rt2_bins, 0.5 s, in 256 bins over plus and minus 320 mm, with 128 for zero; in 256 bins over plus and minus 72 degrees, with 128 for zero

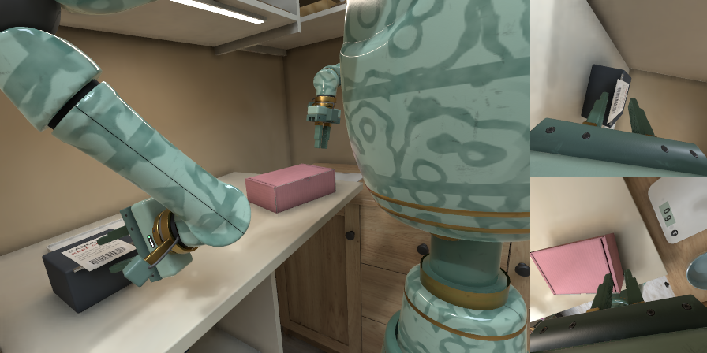R 500 -103 1001, -3 21 -98, 14 -97 -21, 22. L 236 521 945, 66 68 -33, 30 17 94, 36. Base. Camera -232 472 1145, 87 -43 -25, -46 -88 -10

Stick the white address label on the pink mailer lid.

0 128 128 128 128 128 128 205 128 128 128 128 128 128 254 128 128 128
